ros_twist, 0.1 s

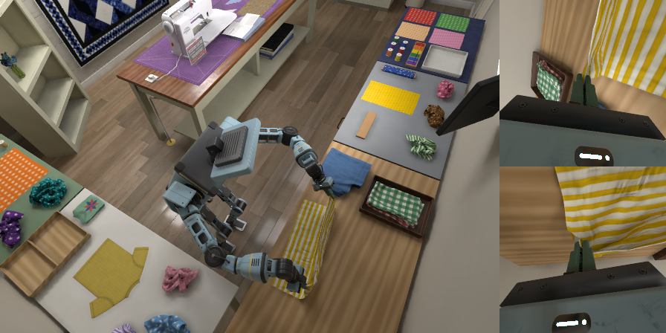R 758 -301 158, 47 9 -88, -20 98 -1, 3. L 711 207 151, 69 -15 -70, -72 -5 -70, 2. Base. Camera 767 -618 1576, -33 46 -82, 87 48 -8

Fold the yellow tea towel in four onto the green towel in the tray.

right_twist: {linear: {x: -0.100, y: -0.014, z: -0.050}, angular: {x: -0.04, y: 0.13, z: 0.12}}
right_gripper: {position: 0.000}
left_twist: {linear: {x: -0.108, y: -0.006, z: -0.047}, angular: {x: 0.00, y: -0.01, z: 0.03}}
left_gripper: {position: 0.000}
cmd_vel: {linear: {x: 0.000, y: 0.000}, angular: {z: 0.00}}
